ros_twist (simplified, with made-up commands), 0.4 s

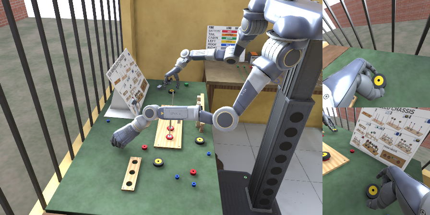R 489 -375 36, -9 42 -91, 96 26 3, 47, tips 15 4 124, 15 89 126, 6 43 74, -10 40 66, -22 39 59. L 693 219 41, 30 -30 -91, -75 -66 -3, 29, tips 16 -14 125, 15 -72 125, 6 -44 68, -10 -40 61, -21 -40 55. Base. Camera 424 1051 776, 8 -84 -53, -99 -10 1

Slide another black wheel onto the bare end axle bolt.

right_twist: {linear: {x: 0.000, y: 0.000, z: 0.000}, angular: {x: 0.00, y: 0.00, z: 0.00}}
right_gripper: {position: 0.047}
right_thumb: {thumb_x: 0.000, thumb_y: 0.000, thumb_z: 0.000}
right_index: {index_x: 0.000, index_y: 0.000, index_z: 0.000}
right_middle: {middle_x: 0.000, middle_y: 0.000, middle_z: 0.000}
right_ring: {ring_x: 0.000, ring_y: 0.000, ring_z: 0.000}
right_little: {little_x: 0.000, little_y: 0.000, little_z: 0.000}
left_twist: {linear: {x: -0.158, y: -0.066, z: 0.164}, angular: {x: 0.00, y: 0.00, z: -1.20}}
left_gripper: {position: 0.014}
left_thumb: {thumb_x: 0.000, thumb_y: 0.000, thumb_z: 0.000}
left_index: {index_x: 0.000, index_y: 0.000, index_z: 0.000}
left_middle: {middle_x: 0.000, middle_y: 0.000, middle_z: -0.008}
left_ring: {ring_x: 0.000, ring_y: -0.001, ring_z: -0.007}
left_little: {little_x: -0.001, little_y: -0.003, little_z: -0.006}
cmd_vel: {linear: {x: 0.000, y: 0.000}, angular: {z: 0.000}}
